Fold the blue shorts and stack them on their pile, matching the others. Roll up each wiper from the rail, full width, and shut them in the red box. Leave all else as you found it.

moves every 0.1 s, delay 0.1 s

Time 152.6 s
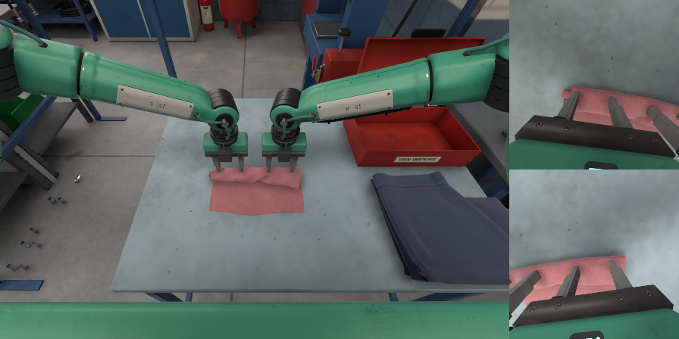C552 R522639358500600500600500499057e601544330 L484640358500600501600500499056e406539331 E500552

R500484498 L500485497
R500483507 L500484507
R500488515 L500488515
R500494519e495499502 L500494520
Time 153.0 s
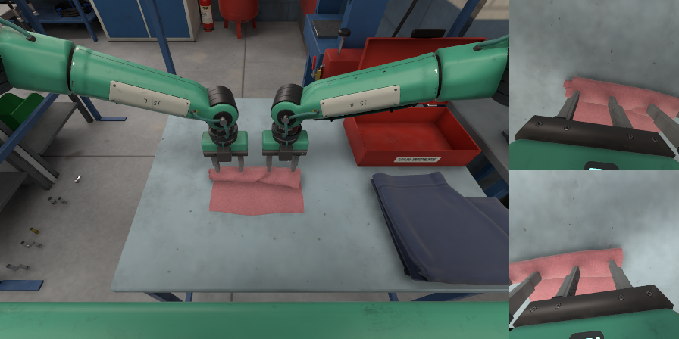C552 R522634359500600500600500499057e601542329 L484635358500600500600500499056e405537331 E500552

R500498519 L500498521
R500501517 L500501519
R499503515 L500503516
R500506511 L500506512
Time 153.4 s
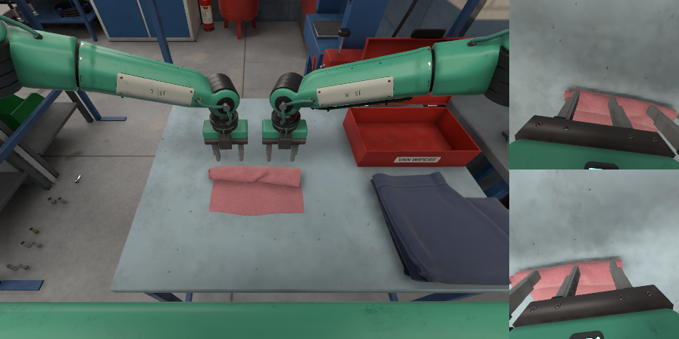C552 R522634367500600500600500499057e599543330 L484635367500600500600500499056e407540332 E500552

R500508506 L500508507
R501506502 L500506502
R500502500
hold
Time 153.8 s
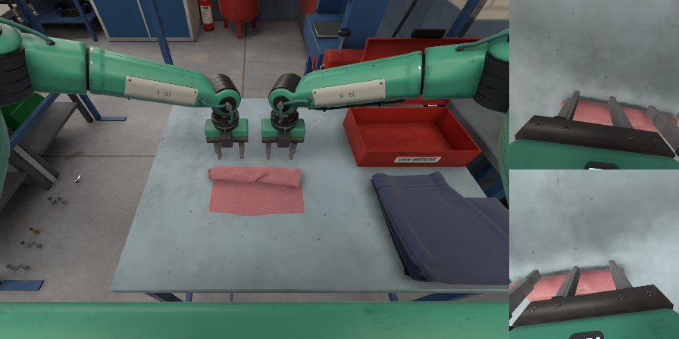C552 R522637369501600500600499499057e598545330 L484638370500600500600500499056e408542332 E500552

hold
R500502497 L499503498
R500507495500500501500 L500507497
R500512493 L500512495
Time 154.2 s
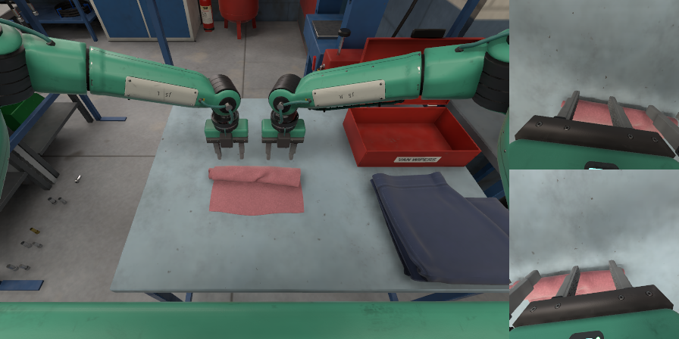C552 R522638369500600500600500499057e598546331 L484639369500600500600500499056e408542333 E500552

R501515491 L500514493500501501500
R500512488 L500512489
R500506485 L500506485e500501500
R500496484501500500500 L500496483e497494498
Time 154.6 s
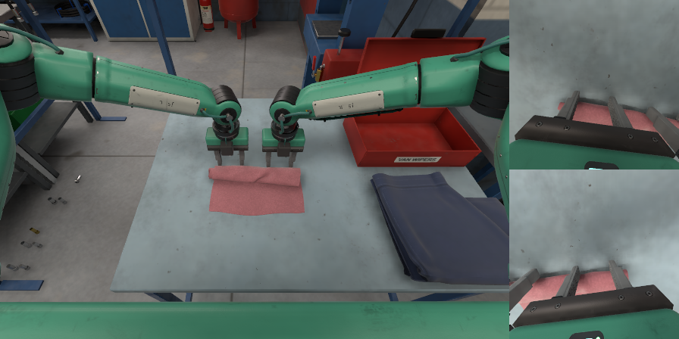C552 R522643365499600500600501499057e599548330 L484644366499600500600501499056e409544333 E500552

R501489484 L500489483e495491497
R500488483 L500487483e495491497
R500491482 L500490482e495492497
R500494481e503494498 L500494480
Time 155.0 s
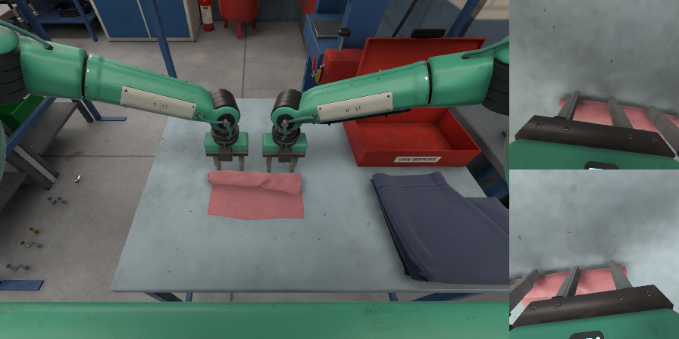C552 R522640358499600501600501499057e602545329 L483641359500600500600500499056e407540332 E500552

R501497480e503494498 L500497480
R500499478 L500499479
R500499478 L500500478
R500499480 L500500480
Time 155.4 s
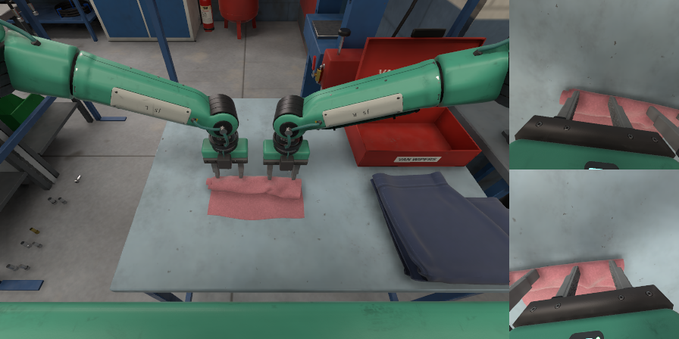C552 R522639350499600501600501499057e603542328 L484640351500600500600500499056e405538331 E500552

R500498484 L500498484
R500492491 L500492491
R500485498 L500485498
R500484506 L500484507
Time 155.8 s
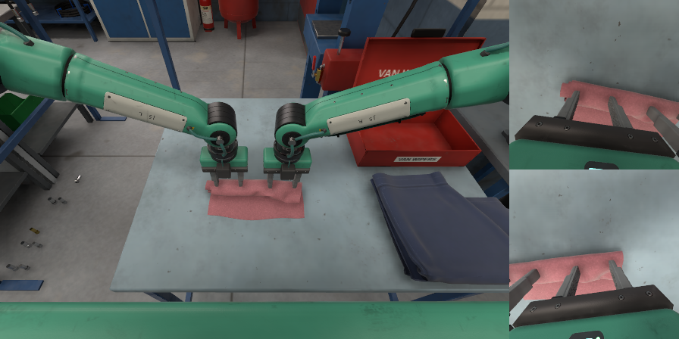C552 R522636345499600501600501499057e604540328 L483638346500600500600500499056e404536330 E500552

R500488513 L500488514
R500493519 L500494518
R500497520 L500498519
R500501517 L500502517e506503503
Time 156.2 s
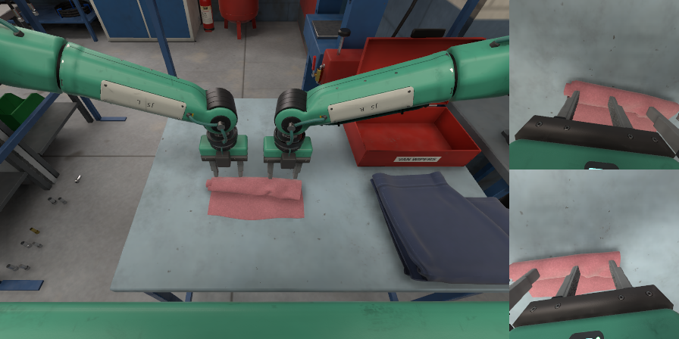C552 R522632351499600500600501499057e604540328 L484634352500600500600500499056e404536330 E500552

R499504514 L500504515
R499507510 L500506510
R500508506e495506503 L499508506
R500506502e496502502 L499506502
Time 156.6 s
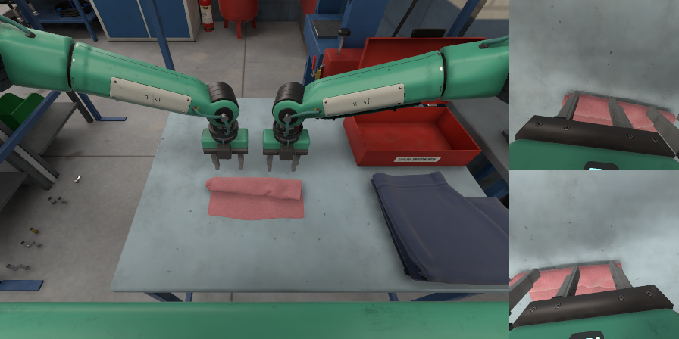C552 R522635357499600500600501499057e602542329 L484636358499600500600501499056e406537331 E500552

hold
hold
hold
R501503499 L501503499
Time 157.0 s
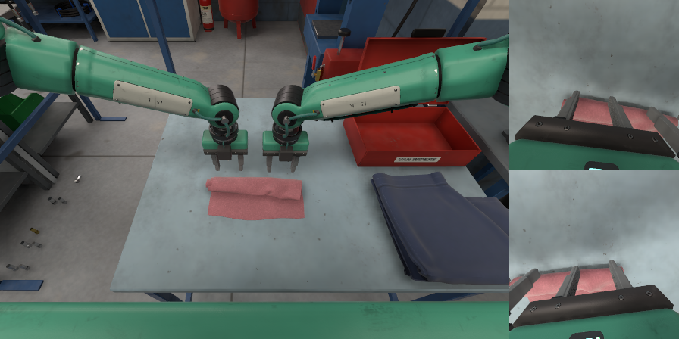C552 R522636357500600500600501499057e602542329 L483637358499600500600501499056e406538331 E500552

R500508498 L501507499
R500514497 L501513497
R500516495500500499500 L501515495501499499500
R500512490 L501512490
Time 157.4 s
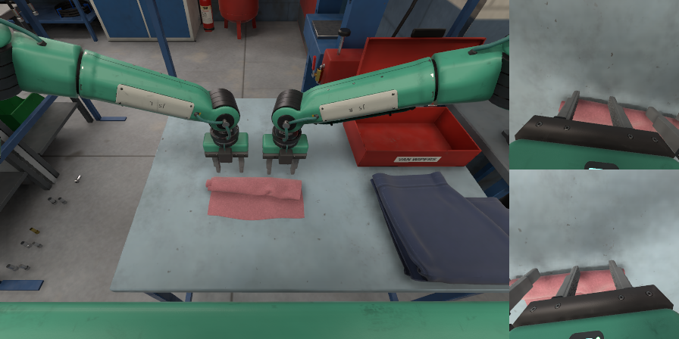C552 R522640357500600500600500499057e601545330 L484642358500600500600500499056e407541332 E500552

R500506485 L500506486
R500496484 L499497484
R501489484 L500489483
R500487484 L500487483
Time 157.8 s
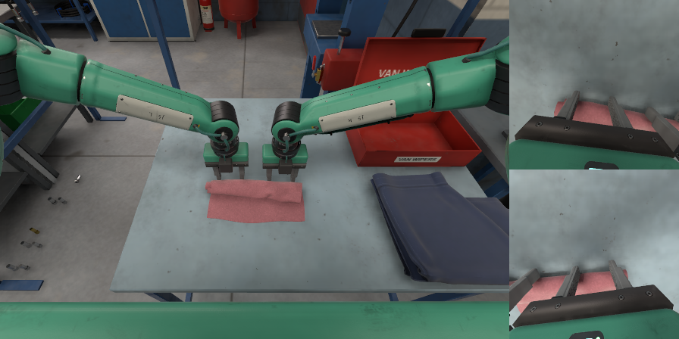C552 R522642351500600500600500499057e602544329 L484643352500600501600500500056e406540331 E500552

R500490482 L500489482
R500493482 L500493481
R500496481 L500496479e501495499
R500498479 L500498478e501495499
